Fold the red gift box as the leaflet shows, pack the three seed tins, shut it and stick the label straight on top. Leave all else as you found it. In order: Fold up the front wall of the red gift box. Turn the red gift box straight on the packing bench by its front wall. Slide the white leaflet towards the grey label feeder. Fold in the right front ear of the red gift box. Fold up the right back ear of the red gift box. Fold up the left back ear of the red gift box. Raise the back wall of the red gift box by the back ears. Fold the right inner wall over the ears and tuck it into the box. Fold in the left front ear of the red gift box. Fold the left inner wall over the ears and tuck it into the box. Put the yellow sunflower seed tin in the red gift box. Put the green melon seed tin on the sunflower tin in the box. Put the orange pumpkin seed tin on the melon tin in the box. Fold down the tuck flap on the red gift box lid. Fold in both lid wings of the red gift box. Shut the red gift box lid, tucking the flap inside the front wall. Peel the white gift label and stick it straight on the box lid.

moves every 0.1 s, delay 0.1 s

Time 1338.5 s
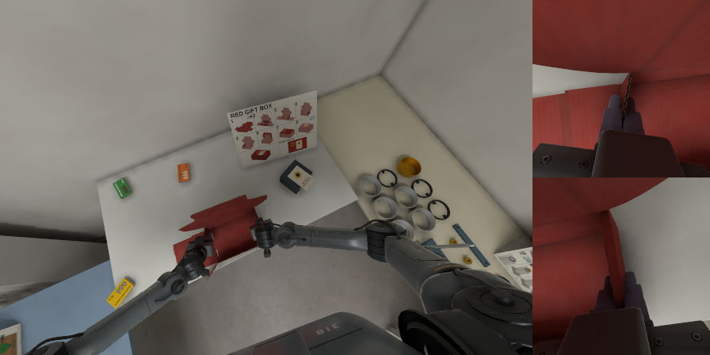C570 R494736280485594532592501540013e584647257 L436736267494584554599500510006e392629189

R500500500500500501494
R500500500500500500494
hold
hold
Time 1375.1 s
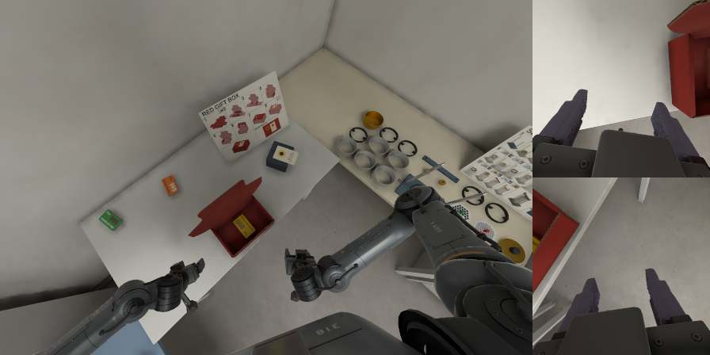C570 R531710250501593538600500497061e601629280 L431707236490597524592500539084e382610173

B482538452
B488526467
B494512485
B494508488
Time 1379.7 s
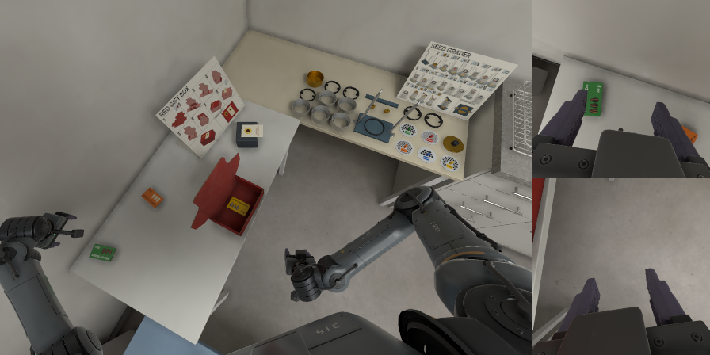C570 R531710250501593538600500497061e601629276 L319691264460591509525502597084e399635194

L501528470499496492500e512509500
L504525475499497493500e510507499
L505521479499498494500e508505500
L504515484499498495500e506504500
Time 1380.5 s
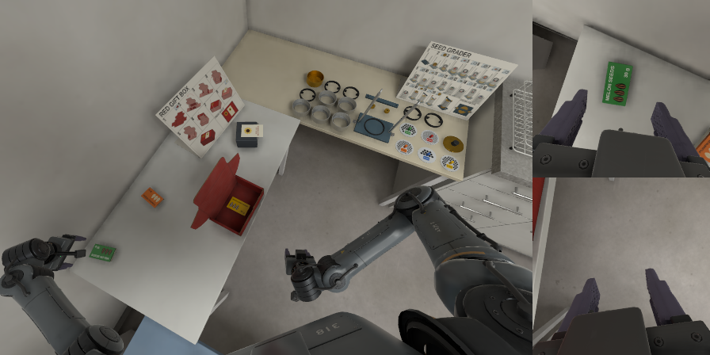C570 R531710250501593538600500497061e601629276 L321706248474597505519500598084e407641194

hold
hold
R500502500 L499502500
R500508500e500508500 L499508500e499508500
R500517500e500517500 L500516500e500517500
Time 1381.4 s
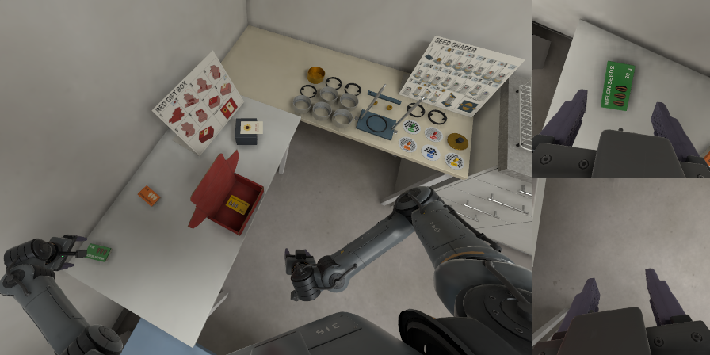C570 R531712250501593538600500497061e600630276 L321708248474597505519500598084e406640194

R500520499e500520500 L500520500e500520501
R500519499e500520500 L500519500e500520501
R500518500e501519500 L500519500e500520500
R500514500e501518501 L500515500e500520500
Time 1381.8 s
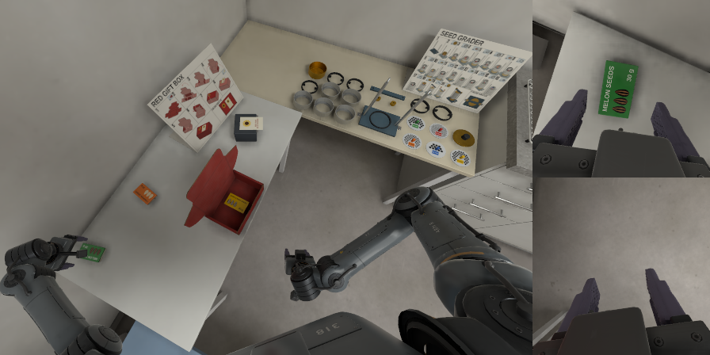C570 R531712250501593538600500497061e600630276 L321708248474597505519500598084e406640194

R500507500e501512502 L500507500e501514500
L500501500
hold
hold
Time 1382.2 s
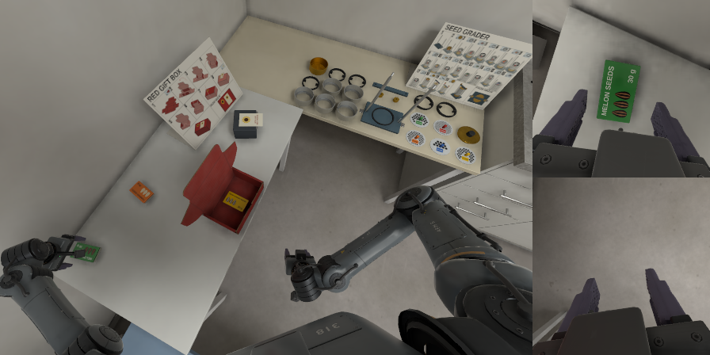C570 R531710250501593538600500497061e601629276 L321706248474597505519500598084e407640194

hold
L499517499
L498533498
L499534497
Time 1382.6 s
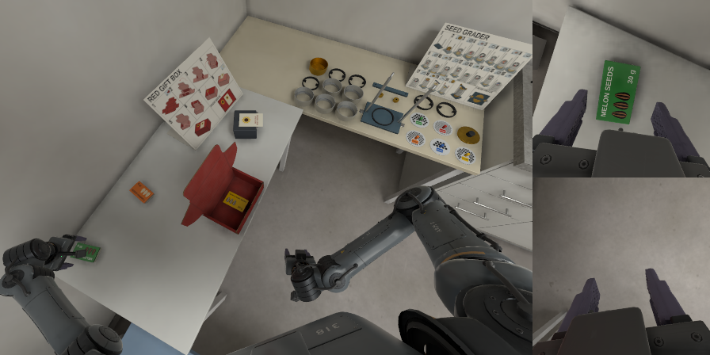C570 R530710250501593538600500497061e601629276 L321709248474597505519500598084e406640194

L500525498
L500513500
L500503500500499500500
L500500500
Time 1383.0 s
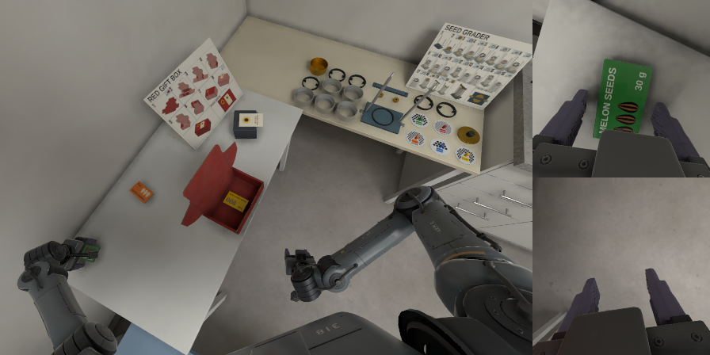C570 R531710250501593538600500497061e601629276 L320720247475597505519500598084e404638196

L500500500500500500460
L500501500500500500460
L500500500500500500460
L500500500
hold
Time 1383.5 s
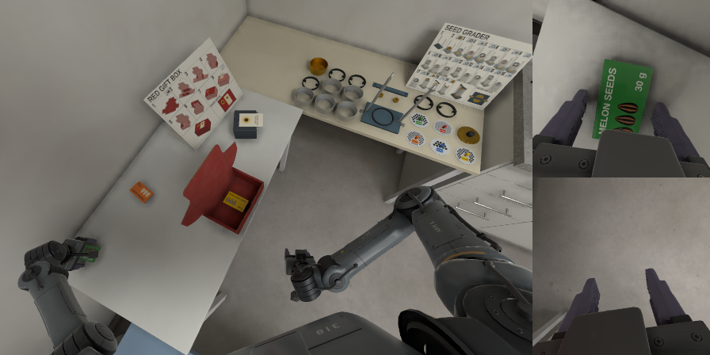C570 R531710250501593538600500497061e601629276 L320720247475597505518500598084e404638196

hold
hold
L500500500500500500460
L500500500500500500460
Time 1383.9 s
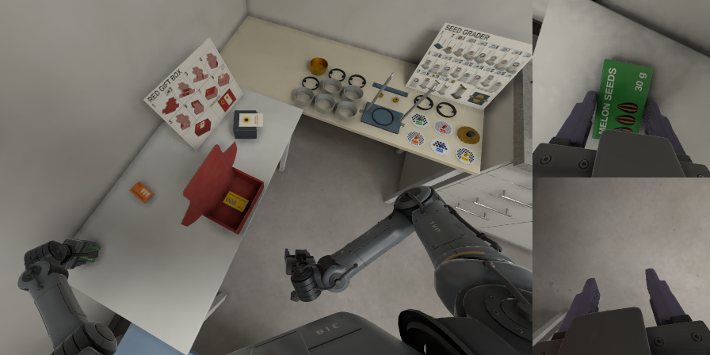C570 R531710250501593538600500497061e601629276 L320720247475597505518500598058e404638196

L500500500500500500490
L500496500500500500490
L500478501500500500490
L500463500
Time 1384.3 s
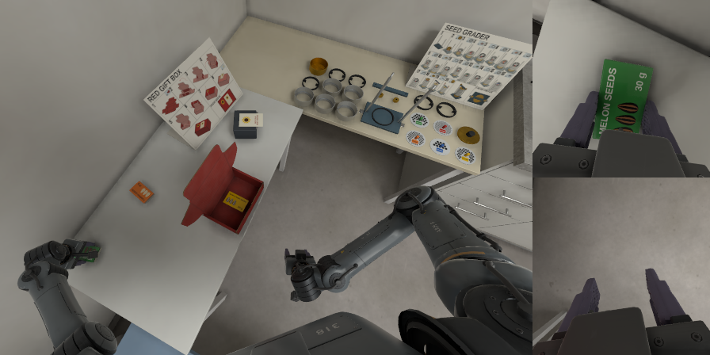C570 R531710250501593538600500497061e601630276 L320720247475597505519500598057e404639196

L499471499
hold
hold
hold
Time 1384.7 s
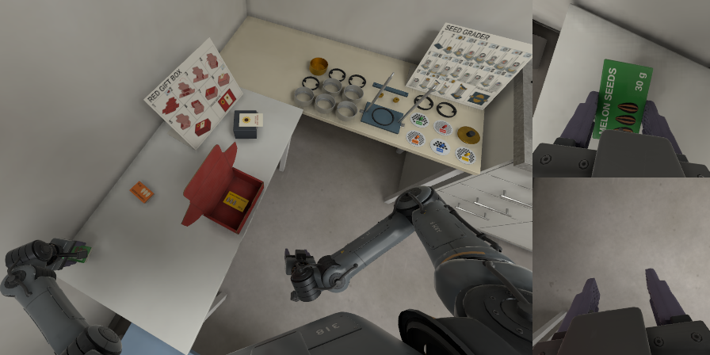C570 R531710250501593538600500497061e601630276 L320709247475597505519500598057e406640194

L500499500
hold
hold
hold
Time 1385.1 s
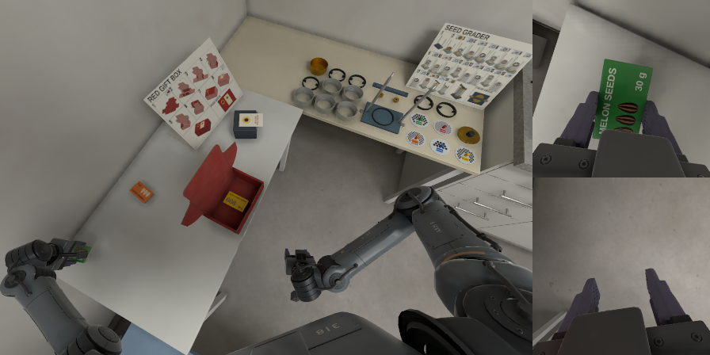C570 R531710250501593538600500497061e601629276 L320709247475597505519500598057e406640194

L522497501500501500500
L545494501500502500500
L556496499500503500500
L555495499500503499500
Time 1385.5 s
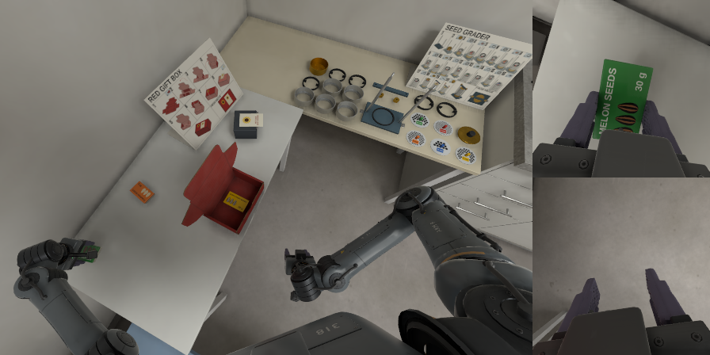C570 R531710250501593538600500497061e601630276 L333707248474597505521500598057e414645191

L552493499500502499500
L552493500500502500500
L554494500499503500500
L554494500499503499500
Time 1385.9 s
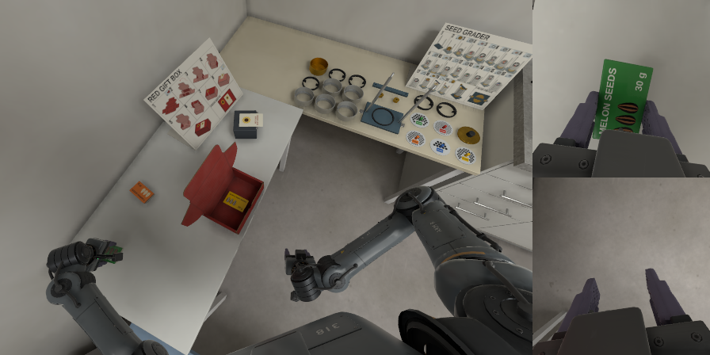C570 R531710250501593538600500497061e601630276 L356704247474596506524500597057e432652183

L553494500500503499500
L553494500
L553494499500502500500
L553494499500503500500
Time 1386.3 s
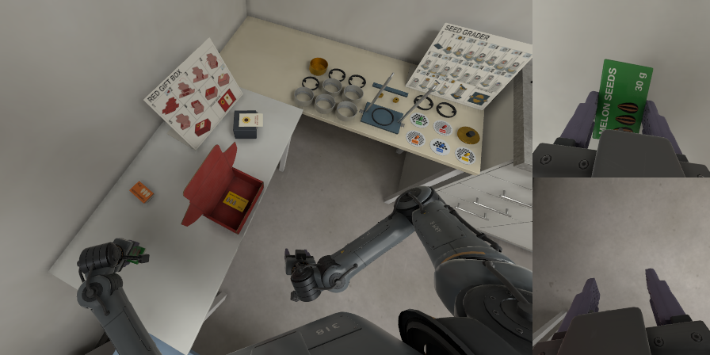C570 R531710250501593538600500497061e601630276 L379701248475597507528500596057e445654174

R500500500 L553494500500503499500
L553493500500503499500e504495477
L553493500500503500500e496493477
L552494500500503500500
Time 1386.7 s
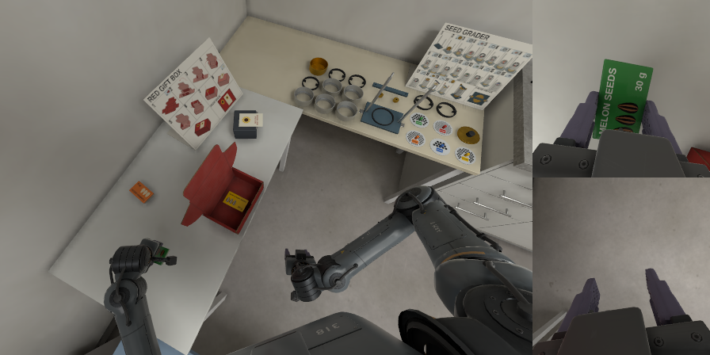C570 R531710250501593538600500497061e601629276 L403698248475597508532500595057e449651161

L552494502500502499500
L553494505500502499500
L553493507500503499500
L551493509500503499500
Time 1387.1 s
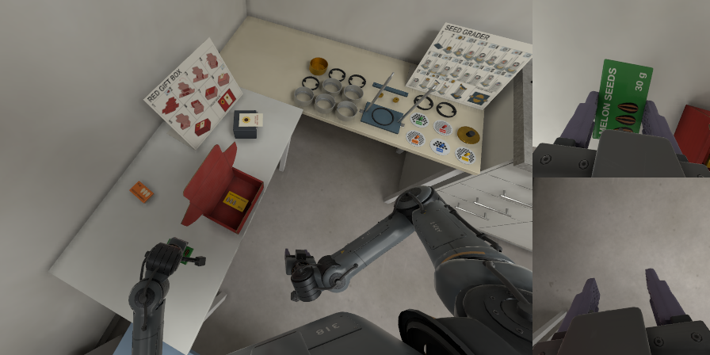C570 R531710250501593538600500497061e601629276 L426695249476597509535500594057e440648155

L548494514500502500500
L545495520500502500500
R500500501 L539497527500503500500
L534498534e514512542
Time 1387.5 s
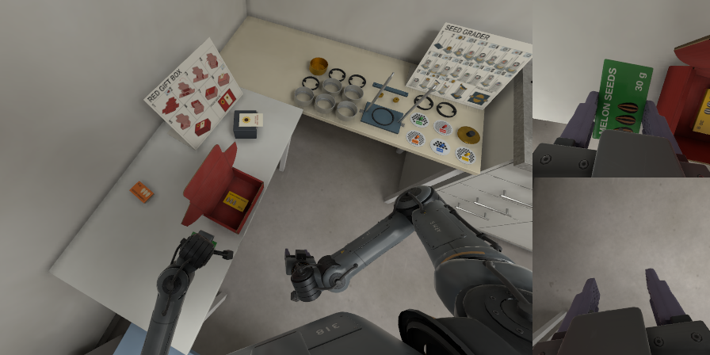C570 R531710250501593538600500497061e601629276 L446693256476597510539500592057e434650164

L527499541500502499500e518510546
L523500547500502499500
L520500549500502500500
L519500549500502500500
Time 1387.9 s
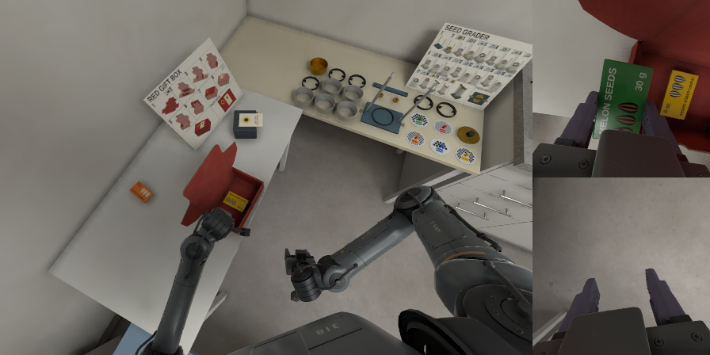C570 R531710250501593538600500497061e601629276 L458693275477597510541500591057e439654184

L519501549
L519503547501502500500
L515512539501502500500
L510523528
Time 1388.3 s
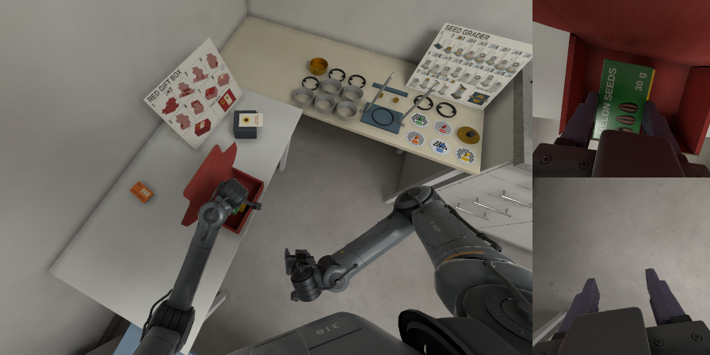C570 R531710250501593538600500497061e601629276 L466694296477597511544500590057e444652206

L506536514
L502543504
L499537499
L499526499500501499515
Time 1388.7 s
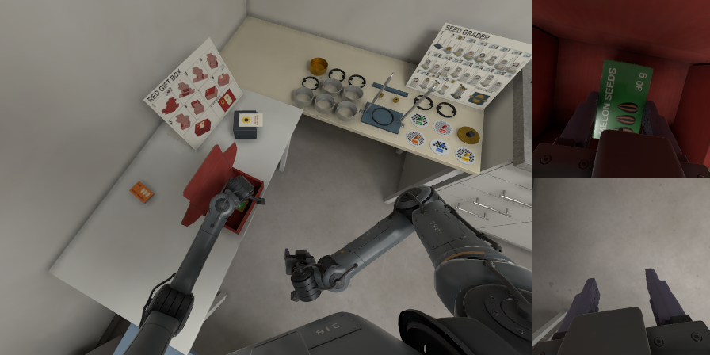C570 R531710250501593538600500497061e601629276 L468710302476597511544501590057e443649215

L499514499
L500505499500500500500
hold
hold
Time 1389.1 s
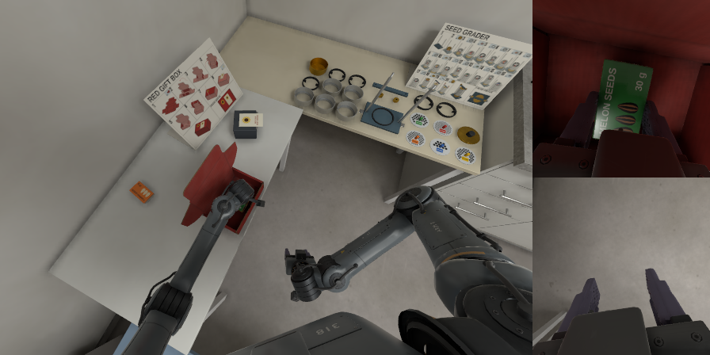C570 R531710250501593538600500497061e601629276 L468715302477597511544500590063e442649216

hold
hold
hold
L500478500
L500456499
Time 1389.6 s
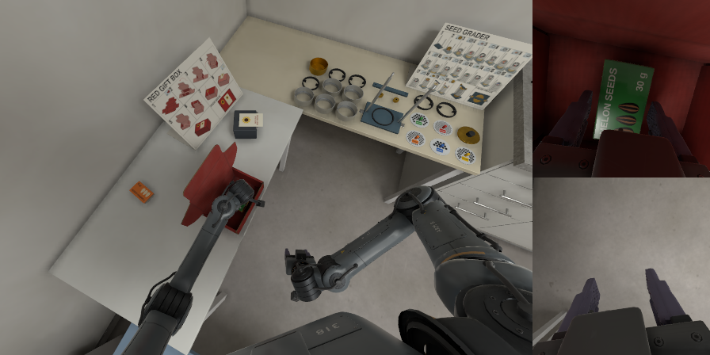C570 R531710250501593538600500497061e601629276 L468714302477597511544501590072e442649216

L498455492
L495464482500500500504
L491477469500501500500e500509470
L488488458500501501506e496509460
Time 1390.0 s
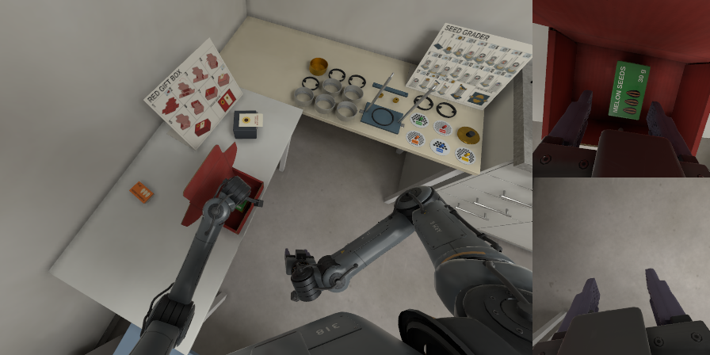C570 R531710250501593538600500497061e601629276 L467696296478597512545499589072e444651209

L486494451500501501500e491507453
L485496450499501500503e489504450
L485497449499501500500e488500449
L485498450e486496450
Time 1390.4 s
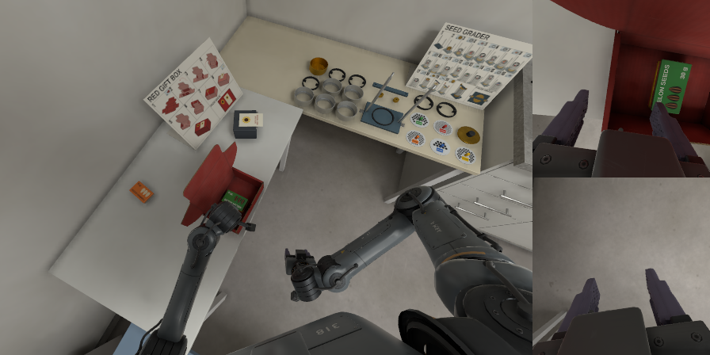C570 R531710250501593538600500497061e601629276 L461693275478597512546500589081e441654190

L482499454500501500500e486493451
L476499459500501500503
L470501465499501501500
L464503472499502501500
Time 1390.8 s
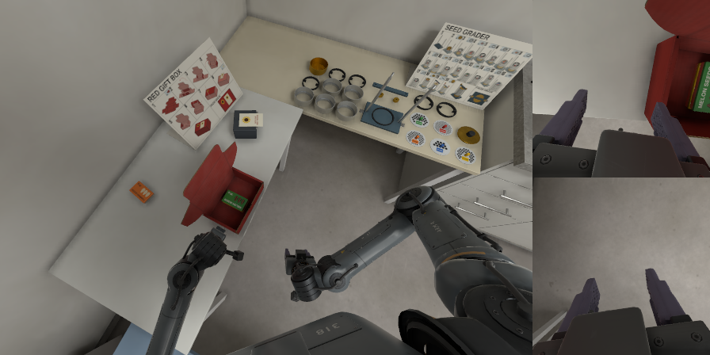C570 R531710250501593538600500497061e601629276 L453693258478597513548499588084e435651168

L457504480500502500500
L453504485
L452505491500501500500
L453506498500502501500
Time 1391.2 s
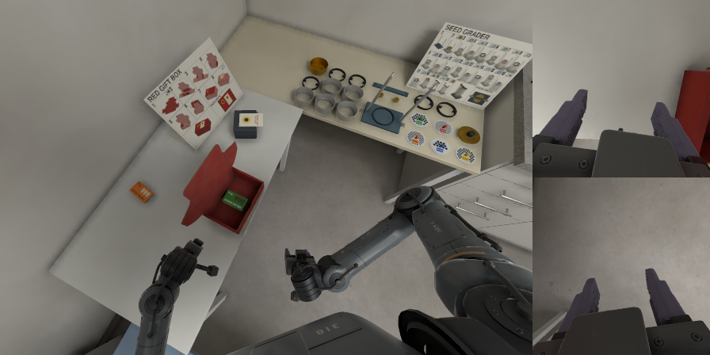C570 R531710250501593538600500497061e601629276 L433694247478597513550500587084e437646152

L455507508500502501500
L456507518
L460507528500501500500
L462506535500502500500
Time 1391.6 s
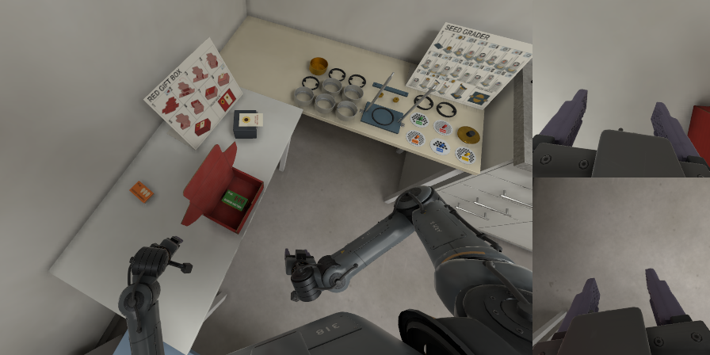C570 R531710250501593538600500497061e601629276 L413698251478597513552500585084e449649156

L464506539500502501500
L465506541
L466505541500501501500
L467504542501502500500
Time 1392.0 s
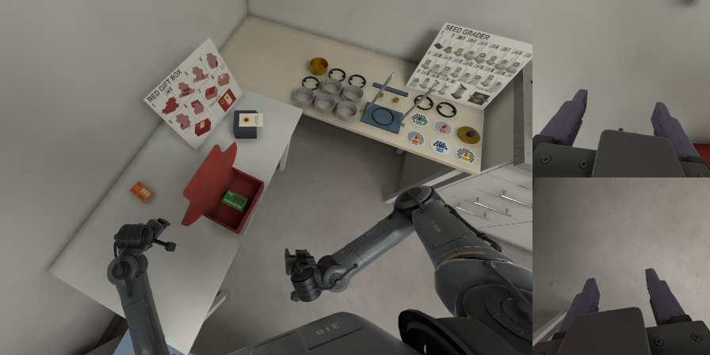C570 R531710250501593538600500497061e601629276 L397701267478597513554500584084e444654175

L468505542501502500500
L468505541500502500500e468490542
L468504542
L468504542500501500500
